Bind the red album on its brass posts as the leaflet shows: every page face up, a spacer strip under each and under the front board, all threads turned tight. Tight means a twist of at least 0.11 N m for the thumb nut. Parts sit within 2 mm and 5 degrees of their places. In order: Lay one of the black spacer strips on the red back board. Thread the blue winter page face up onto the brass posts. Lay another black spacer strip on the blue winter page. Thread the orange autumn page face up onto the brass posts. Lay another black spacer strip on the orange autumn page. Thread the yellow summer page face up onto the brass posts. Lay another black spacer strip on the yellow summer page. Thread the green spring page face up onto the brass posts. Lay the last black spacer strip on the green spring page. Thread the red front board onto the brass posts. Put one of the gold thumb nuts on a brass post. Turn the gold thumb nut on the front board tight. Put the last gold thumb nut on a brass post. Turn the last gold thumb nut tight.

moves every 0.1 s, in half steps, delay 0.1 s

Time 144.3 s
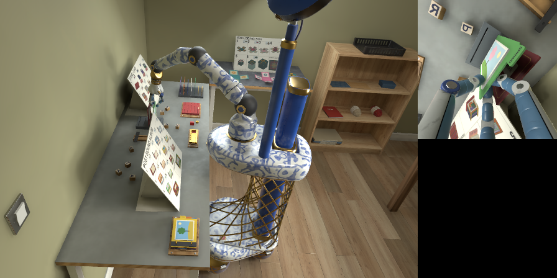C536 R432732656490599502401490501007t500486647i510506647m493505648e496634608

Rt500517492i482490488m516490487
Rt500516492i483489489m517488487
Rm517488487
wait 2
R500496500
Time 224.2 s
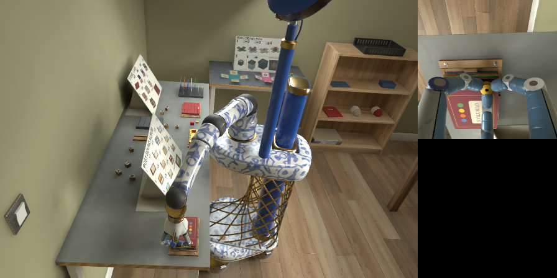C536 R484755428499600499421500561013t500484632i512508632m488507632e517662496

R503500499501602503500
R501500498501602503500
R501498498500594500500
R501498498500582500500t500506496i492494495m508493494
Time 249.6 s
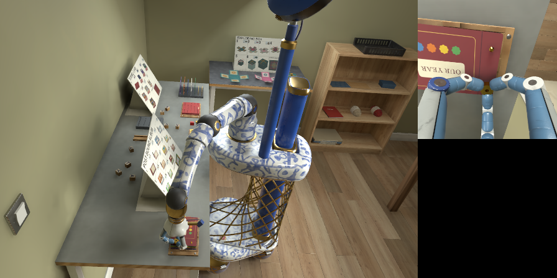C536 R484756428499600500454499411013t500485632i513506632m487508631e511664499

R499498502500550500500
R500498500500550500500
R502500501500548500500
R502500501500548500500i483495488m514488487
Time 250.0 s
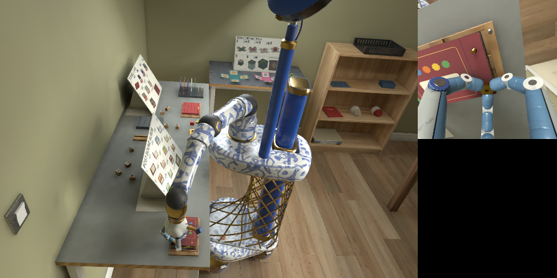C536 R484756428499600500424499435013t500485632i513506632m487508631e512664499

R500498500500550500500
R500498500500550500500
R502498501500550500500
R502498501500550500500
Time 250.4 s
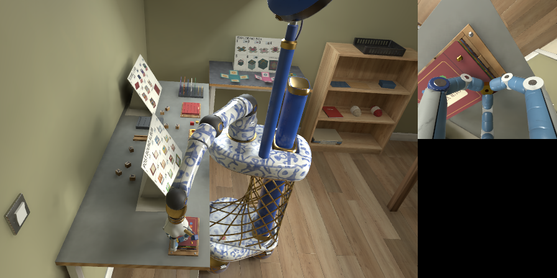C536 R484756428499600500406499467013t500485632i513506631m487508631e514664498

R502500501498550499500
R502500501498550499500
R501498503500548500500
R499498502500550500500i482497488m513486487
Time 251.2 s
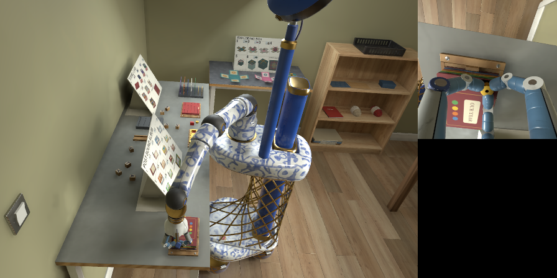C536 R484756428499600499409500541012t500486631i513505631m488509631e516662497

R501498503500550500500
R501500503500550500500
R502500501500550500500i482497489m511484487
R503498499502550501500
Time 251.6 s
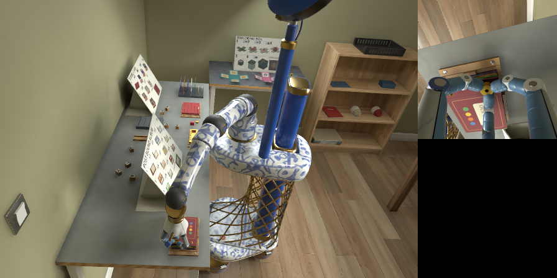C536 R484756428500600499430500571012t500485631i511508631m489509631e517662496

R501498498501548503500i485493490e501502498
R501500498499542502500
R502498501500532500500
R502498501
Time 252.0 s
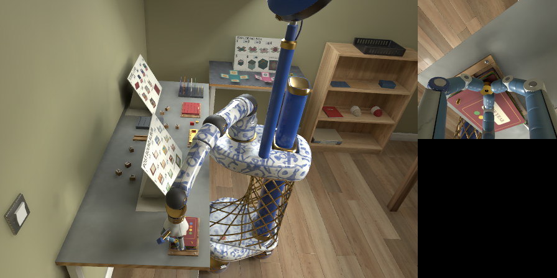C536 R484756428499600499457500590012t500485631i510509631m490509631e517662496

hold
R500500500500502500500i486493490m510483488
hold
hold
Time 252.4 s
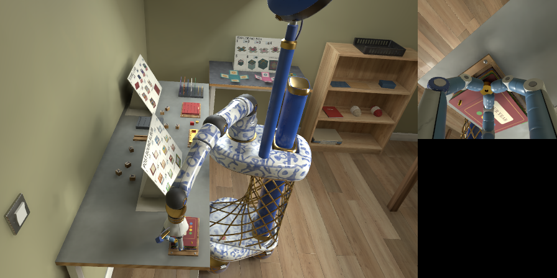C536 R484756428499600499461500592012t500485631i510509631m490509631e517662496

R503498499
hold
R501498498500510500500i487492490m509483487
R501498498500536500500
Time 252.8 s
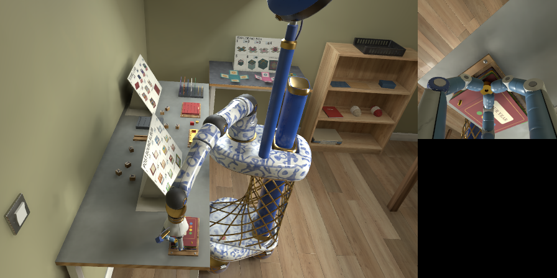C536 R484756428499600499462500592012t500485631i510509631m490508631e517662496

R501498498502546501500
R501498498502528501500
R501498498500510500500
hold
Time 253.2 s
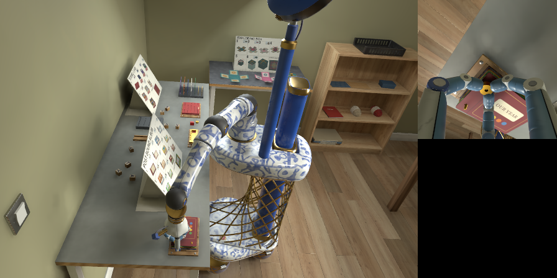C536 R484756428499600500483500599012t500484632i511507631m490508631e518662495

hold
R501498498500500500500t500508496i492496495m507491493
R501498498500498500500t500501499i498499499m501498499
R500498500500496500500t500499500i501500500m499500500
R500494500500496500500t500498500m498500500
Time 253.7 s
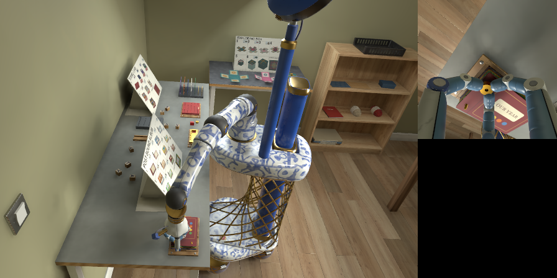C536 R484756428499600499483501599013t500484632i512508631m490509631e518662495

R501482498t500498500i501501500m498500500
R501468498t500498499i501501499m498500499
R502464501t500494500i507504500m492502500
R501470503
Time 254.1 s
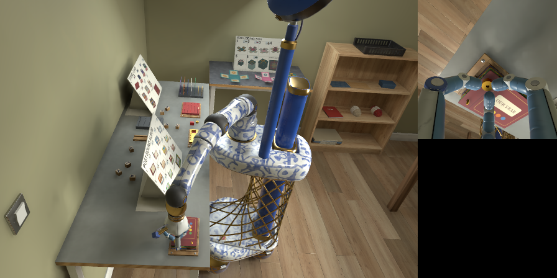C536 R484752427499600499481501598018t500481632i513509632m488510631e518660496

R499482502
Rm497500501
Rm498500501
hold
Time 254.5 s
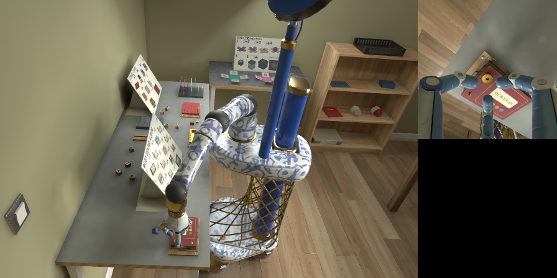C536 R484748428499600499481501598031t500476632i520512632m480512632e519657496

R501498503i501500500
R501490513499498502500
R501480527
R505468548498498504500
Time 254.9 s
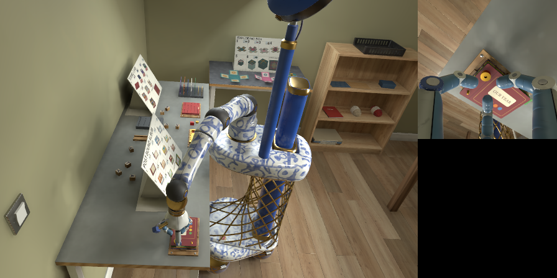C536 R484747430499600499480501598032t500476632i521512632m479512633e519654497

R506460566496498505500
R508452585494498504500
R509448594493498506500
R509450598492498508500
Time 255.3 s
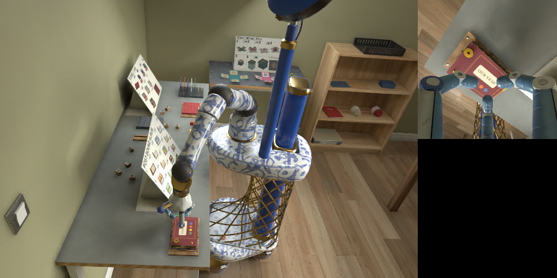C536 R486738445495600494479504598032t500476632i521512632m479512633e521634506

R508456600492496508500
R503460602492498508500
R499464605492498508500
R495468605494500508500
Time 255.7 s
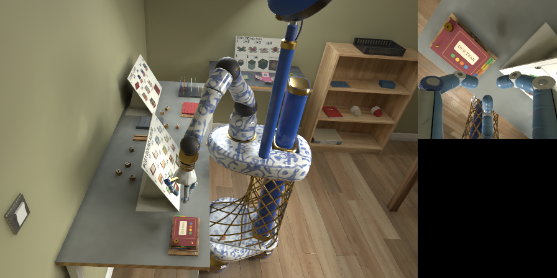C536 R487728467489598487477510597032t500476632i521512632m479512633e526613523

R491472605494500508500
R487478604496500509500
R483480606497502507500
R482482606499502506500
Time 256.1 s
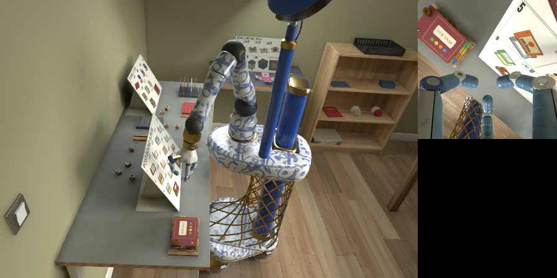C536 R485723490481597482475514596032t500476632i521512632m479512633e531602540

R480484605499502506500
R478486604502502505500
R478488604504504502500
R481488603506504501500
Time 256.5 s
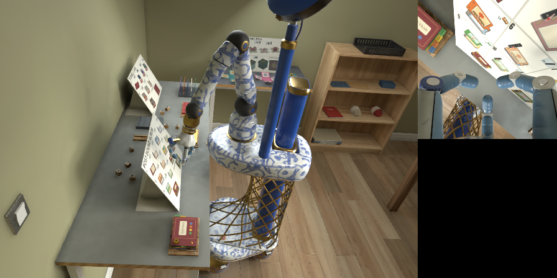C536 R481719513477595482477513596032t500476632i521512632m479512633e536596554

R482486604506504501500
R482486604509504500500
R484490605510504498500
R487494604512504497500
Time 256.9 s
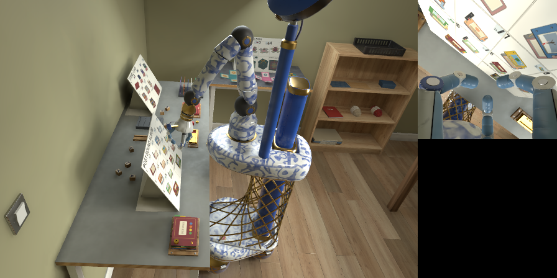C536 R477716536476596487479508598032t500476632i521512632m479512633e541594562

R490496607513504495500
R492500606513504495500
R494506607513504495500
R500512605511504494500
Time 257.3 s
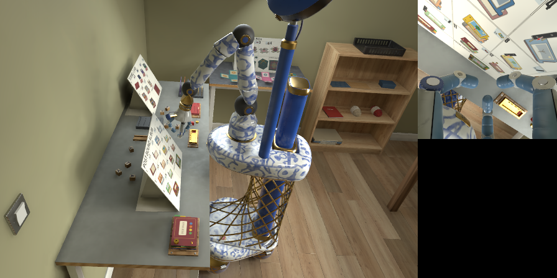C536 R476716560479598496482501598032t500476632i521512632m479512633e542594567

R504518605511504494500
R508524606511502494500
R511528603511502494500
R514532602509502495500
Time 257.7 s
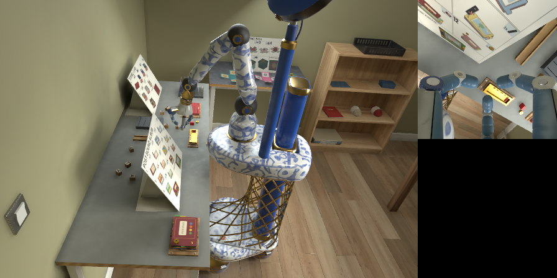C536 R477720580483598502484495599032t500476632i521512632m479512633e538594570

R516534601507500494500
R519534600507500494500e461516544
R521536601505500493500
R523536602502498495500
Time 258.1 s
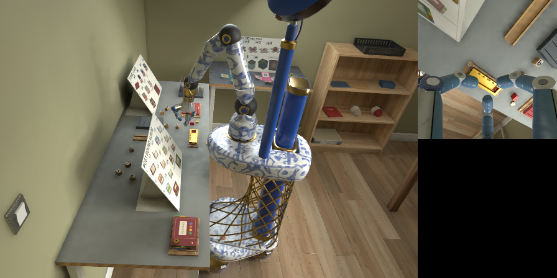C536 R482728605488599507484491598032t500476632i521512632m479512633e530597577

R523536600502498495500
R526536599501498494500
R527534597499498493500
R530536596498496495500
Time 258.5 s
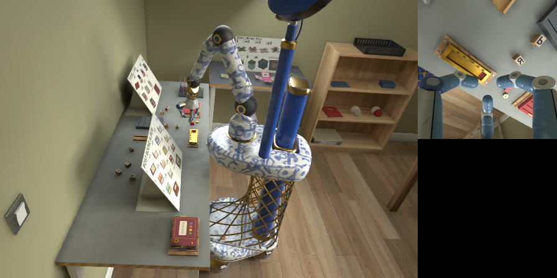C536 R488736627493599507482492598032t500476632i521512632m479512633e523603592

R530540594498496495500
R531544593496496494500
R530548590493496495500
R525546577495498496500
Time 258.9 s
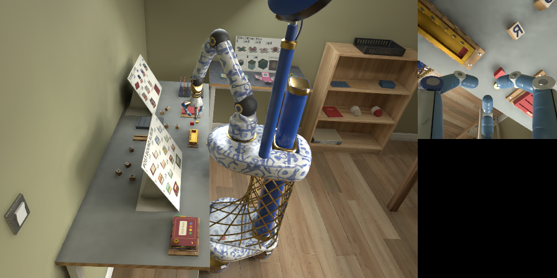C536 R495745648497600503479497598032t500476632i521512632m479512633e521612609

R523542563497498497500
R514532541499498497500
R509522528498498499500
R505510513
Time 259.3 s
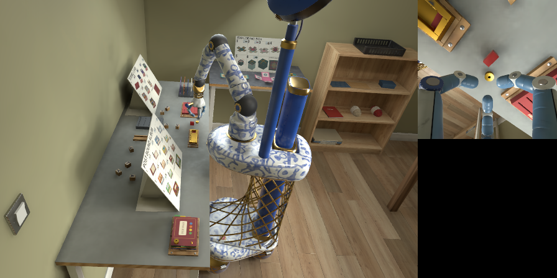C536 R500754660500600500477501597032t500476632i521512632m479512633e520621621

hold
hold
hold
hold
R498510499t500501500i499499500m501499499
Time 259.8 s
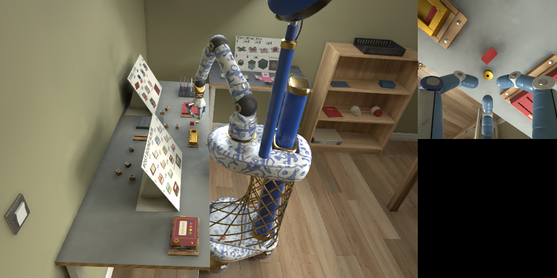C536 R500754661500600499477501597032t500476632i521512632m479512633e521623623

R498522499t500503499i496498498m504497498
R498530499t500501500i499499500m501499500
R498534499t500503499i497498498m504498498
R498528499t500500501i501500501m499501501
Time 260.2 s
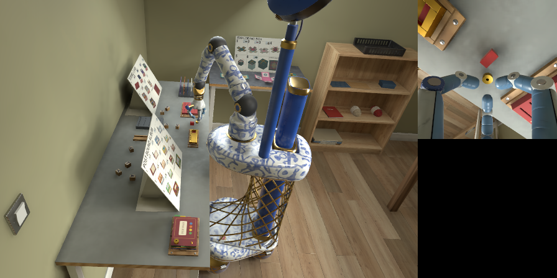C536 R500759661500600499477501597028t500478632i519511631m482511632e519626625

R500520500
R500514500
R500510500
R500506500
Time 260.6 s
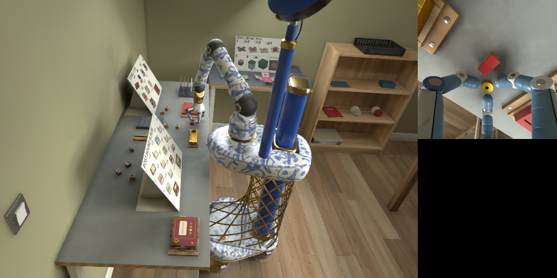C536 R499763661500600499477501597028t500478632i519511632m481511632e518629627

hold
hold
Rt500503500i498499500m502499500
Rt500505500i496498500m504498500
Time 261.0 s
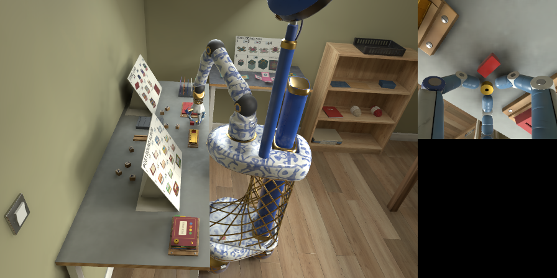C536 R499765661500600499477501597028t500478633i520511632m481511632e518630627

Rm504497500
Rt500504500i496498500m504497500
Rt500504500i496498500m504497500
Ri496498500m504498500
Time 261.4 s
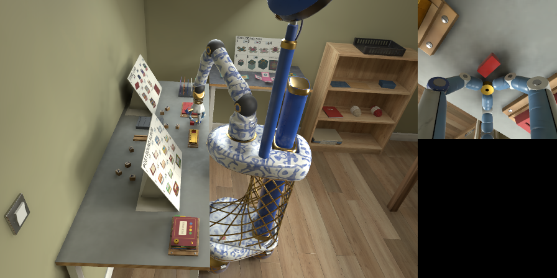C536 R499765661500600499477501597018t500483633i515509632m485508633e518630627

Rt500499500i499500500m501500500
Rt500501498i497498498m504498497
Rt500504496i494496495m507496494
Rt500507496i492495494m509495494
Rt500506497m507495495
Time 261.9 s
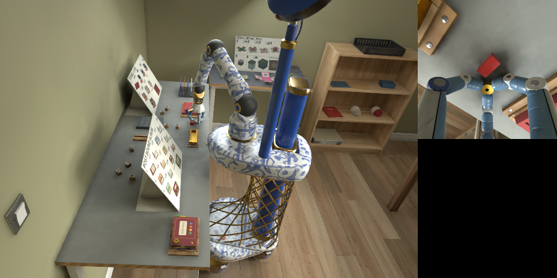C536 R499765661500600499477501597015t500484632i514508632m487508632e518630627

hold
hold
R500486500
R501468498503498499500
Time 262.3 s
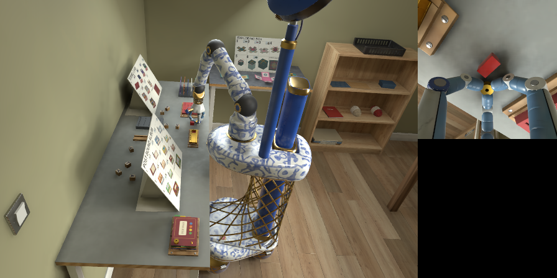C536 R499765661500600499477501597014t500485632i513508631m488507631e518630627

R501448494506492501500
R497432488511486500500
R492420474517478501500
R486416459520472500500
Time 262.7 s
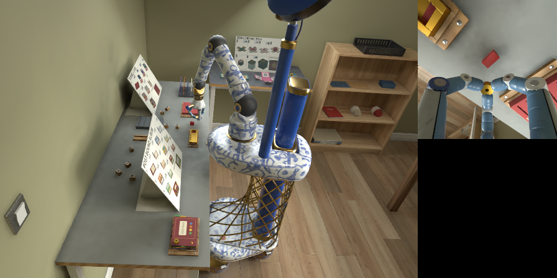C536 R499754660499600504471496596014t500485632i513508631m487507631e520621621

R480422441520470500500
R475432428517468501500
R471440417513468501500
R468446409508468501500
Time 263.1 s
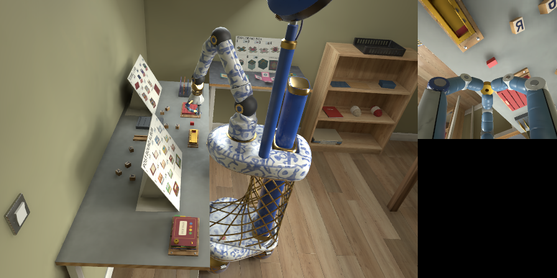C536 R495737648495598519451482585014t500484632i513507631m487507631e522606600

R467454407506468501500
R467460407504470500500
R467464402502472501500
R468466400499472502500
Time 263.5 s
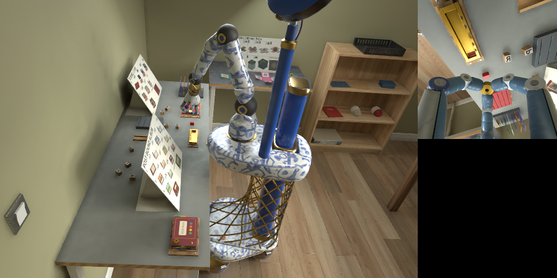C536 R487726627489597523432476570014t500484632i513507631m487507631e528598583

R469470401497470501500
R470472399496470500500
R472476396495470502500
R474478395492468503500i494495495m506495496
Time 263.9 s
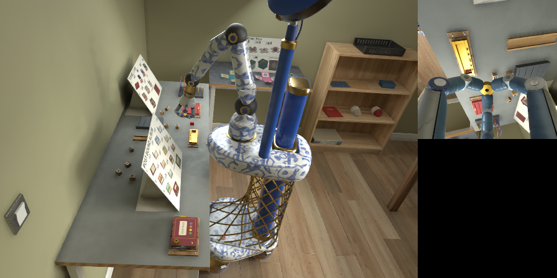C536 R481720608484597520420475555014t500484632i513507631m487507631e537595574

R479482394490466502500
R482486392488466501500
R488490390487464501500
R491494391486464502500
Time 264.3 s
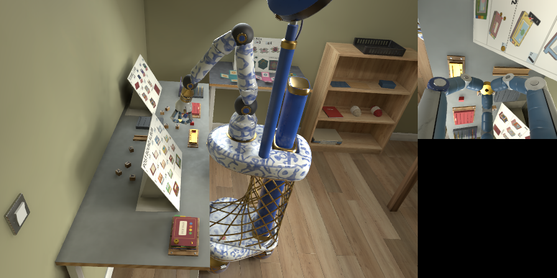C536 R475715582478597509409476533014t500484632i513507631m487507631e542593570

R496498391484464502500
R502504392485464500500
R505510391485462500500
R508514392487462501500
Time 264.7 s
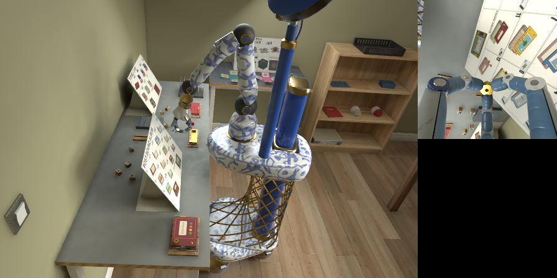C536 R474715558477597495403477509014t500484632i513507631m487507631e543593568

R513520392489464500500
R515524393490466498500
R515526393492466499500t500506496i494495496m505494496
R517528394496466500500
